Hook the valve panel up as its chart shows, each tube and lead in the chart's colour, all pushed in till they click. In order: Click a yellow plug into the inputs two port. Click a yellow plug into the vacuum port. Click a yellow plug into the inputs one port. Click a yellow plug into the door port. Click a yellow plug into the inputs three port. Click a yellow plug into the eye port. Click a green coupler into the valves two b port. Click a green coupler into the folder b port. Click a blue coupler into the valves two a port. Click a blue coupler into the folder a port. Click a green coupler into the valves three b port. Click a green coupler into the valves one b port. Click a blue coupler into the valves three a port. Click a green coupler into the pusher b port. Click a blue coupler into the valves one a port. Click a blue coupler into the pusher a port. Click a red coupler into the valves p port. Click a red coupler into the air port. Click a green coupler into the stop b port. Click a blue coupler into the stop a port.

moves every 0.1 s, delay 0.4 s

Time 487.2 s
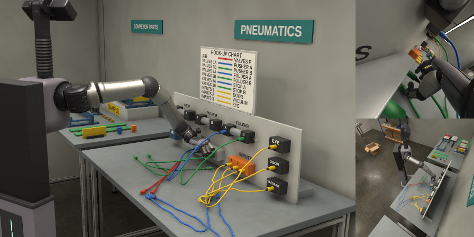C513 R535646679542589481550460423017t513520590i514560591m506538560r491535553e470565665

R448480509506493501500t501506498i501494498m500500499r500500499
R444484516507491502500t500499501i500500501m500500501r501500500
R441487521508489502500t501503499i501495499m500500499r500500499
R440490525509488503500t500497501i500503501m500500501r500500501
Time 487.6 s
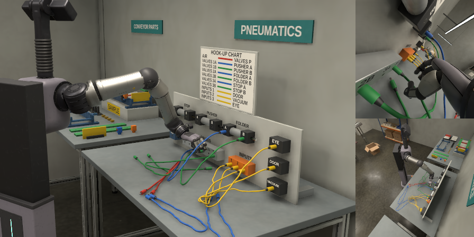C513 R525639679542589484552462424011t514523590i514556591m506537562r491533555e469554660

R441493529510486503500
R442495531511486504500
R444497534511485505500i499501501e496494506
R444497535511485505500
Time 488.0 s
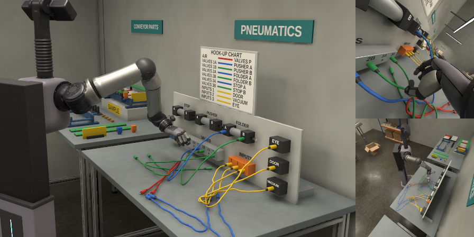C513 R505635685542591497562470427008t515525589i515553590m506537562r491533555e467545656

R445498535511485506500
R445498535511485506500
R447498534511486506500
R450498532510486506500
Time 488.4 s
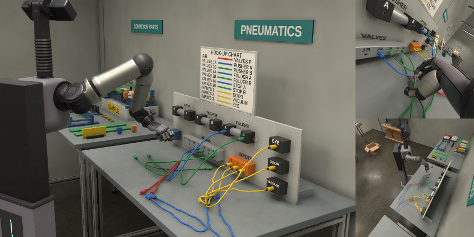C513 R486633697536592516575482436012t515522590i514557592m506537562r491534556e465542659

R460498526507489506500
R471499518505492504500
R484499510503495503500
hold
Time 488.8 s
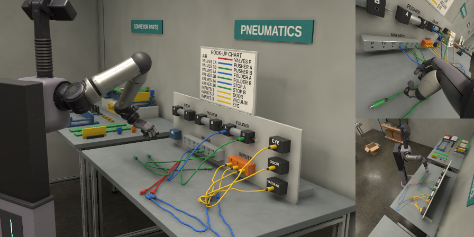C513 R466633711524591535586496450012t514522590i514557592m506537562r491534556e462541665

R497499501
R499499500500500500500
hold
B500499500
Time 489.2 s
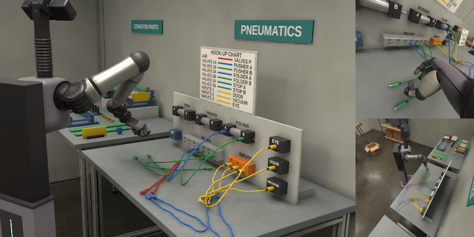C513 R460633714519590539589500455012t514522590i514557592m506537562r491534556e461541667

B497494500
B491484500
B484471500
B478460500
B473452500
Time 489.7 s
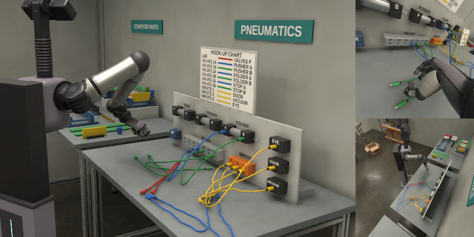C513 R461633714519590539589500455012t514522590i514557592m506537562r491534556e462541667

R501500498 B470446501
B468443501
B468442500
B470445500
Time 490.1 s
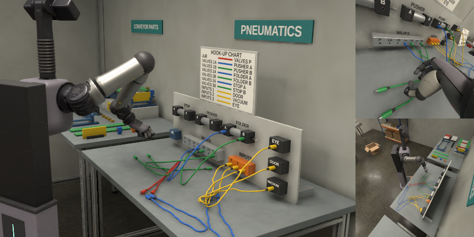C513 R469633699519590539589500455012t514522590i514557592m506537562r491534556e470541652

B473451500
B477459500
B483468500
B490480500
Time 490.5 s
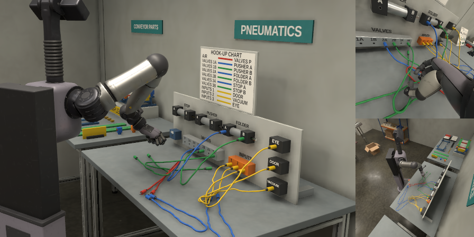C513 R483633676519590539589500455012t514522590i514557592m506537562r491534556e484541629

B496492500
hold
hold
hold
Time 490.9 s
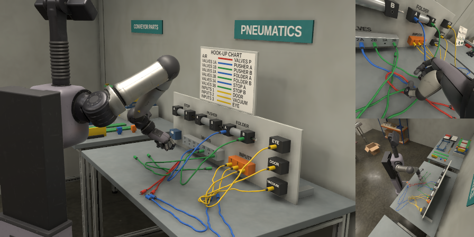C513 R491632662519590539589501455012t514522590i514557592m506537562r491534556e492541616

hold
hold
hold
hold
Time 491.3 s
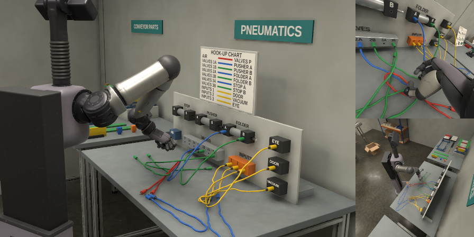C513 R491633663519590539589500455012t514522590i514557592m506537562r491534556e492541615

R501503501
R504508501
R509517503500501500500
R513523505500502500500
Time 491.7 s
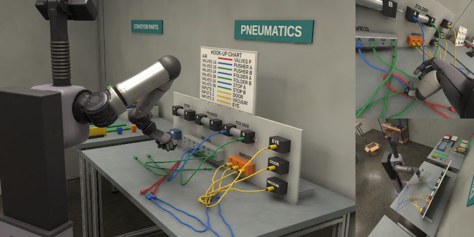C513 R491633662519590539589500455012t514522590i514557592m506537562r491534556e492541615

R516528507
R517530506500502499500
R515530505500502499500
R512527504
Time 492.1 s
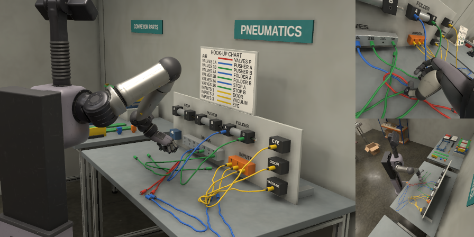C513 R494637663519590539589500454012t514522590i514557592m506537562r491534556e493544617

R507523503501501500500
R504518502
R501513501
R499508500
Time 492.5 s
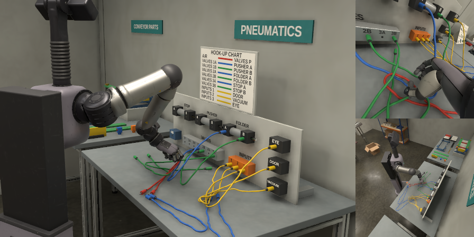C513 R500649665521590538588500452012t514522590i514557592m506537562r491534556e493551622

R499504500
hold
hold
Rt500504500i501495500
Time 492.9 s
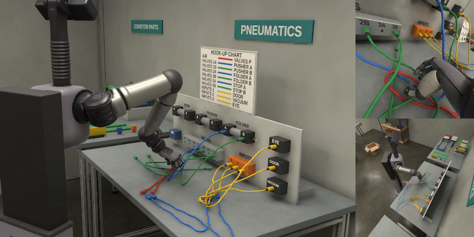C513 R501653666521590539588500452012t514522590i514557592m506537562r491534556e494555624

Rt500505500
Ri501495500
Ri500495500
Ri500495500
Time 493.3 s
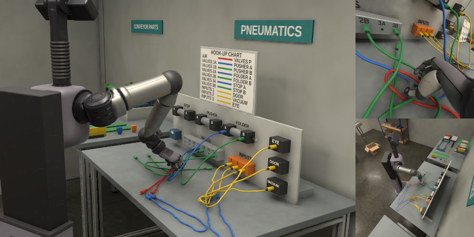C513 R501654666521590539588500452011t515523590i514556592m506537562r491534556e494555624

Rt500502500i501495500
Rt500502500i501495499
Rt500503500i501495499
Rt500504500i500495499
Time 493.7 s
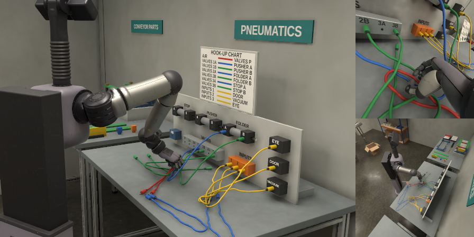C513 R501654665521590539588500452003t515527590i515549592m506537562r491534556e494555624

Rt500504500
Rt500502500
Rt501510495i502490494m500500499r500500499
Rt502519488i504482486m500500497r500500497
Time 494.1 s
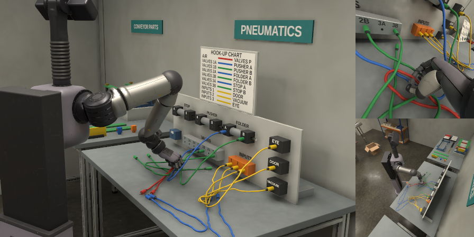C513 R501654665521590539588500452000t515529591i516545592m506537562r491534556e494555624

Rt504525482i506477479
Rm500500497
Rm500500497r500500498
Rr500500498
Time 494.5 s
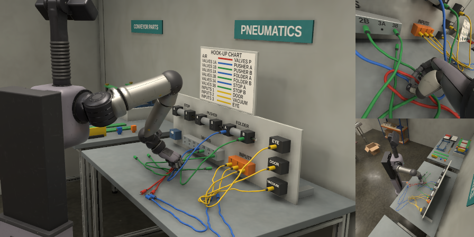C513 R501654665521590539588500452000t515530591i516544592m506537561r491534554e494555624

Rm500500497r500500498
Rr500500498
Rm500500497r500500498
Rr500501498
Rm500500498r500501498
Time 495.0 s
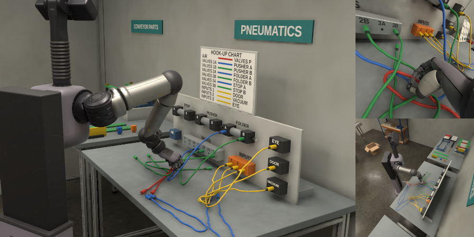C513 R501654666521590539588500452000t515530590i516544592m506537556r491534551e494555624

Rm500501498
Rr500501499
Rr500501499
R498499501r500501499
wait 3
R499495499
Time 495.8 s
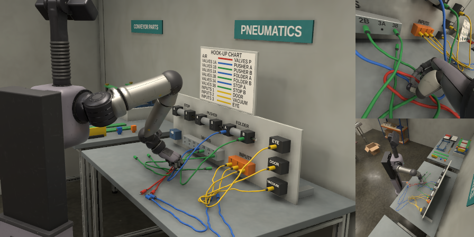C513 R501654666521590539588500452000t515530590i516544592m506538552r491535547e494555624

R498490498
R496482496
R495476495500501500500
R494470494
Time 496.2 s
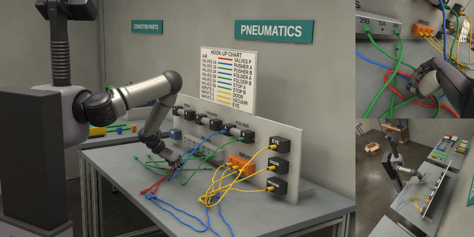C513 R501654666521590539588500452000t515530590i516544592m506538552r491536547e494555624

R493466493
R493463492
R492461491
R492459490e499476472
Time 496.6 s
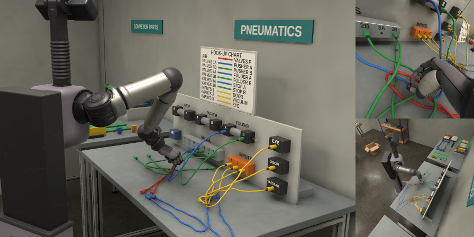C513 R500648665521590539587500451000t515530590i516544592m506538552r491536547e494550620

R492457489e498477470
R493456490e497478469
R494455493e495479470
R496455497500500499500
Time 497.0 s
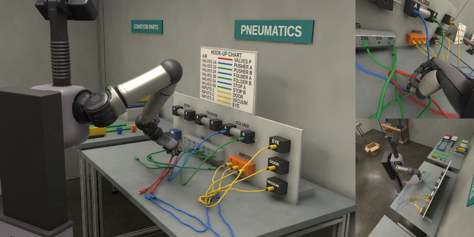C513 R498636662521590539587501451000t515530590i516544592m506538552r491536547e493541613

R498455500
R500455502501500499500
R502455504
R502454505501500499500
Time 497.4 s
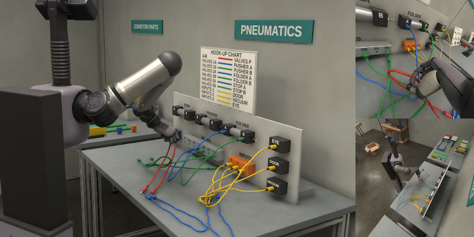C513 R496621658521590539587501451000t515530590i516544592m506538552r491536547e492534602

R502454505
R502454506501500499500e495495481
R502455505501500499500e501502483
R502455505e502503485
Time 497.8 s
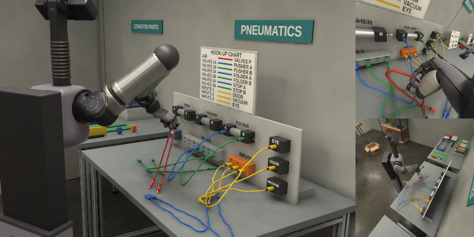C513 R496605659522589540587500451000t515531590i516544592m506538552r491536547e489529593

R502455505501500499500e503503488
R502454505e501502492
R502454505502501499500e499500494
R502455505
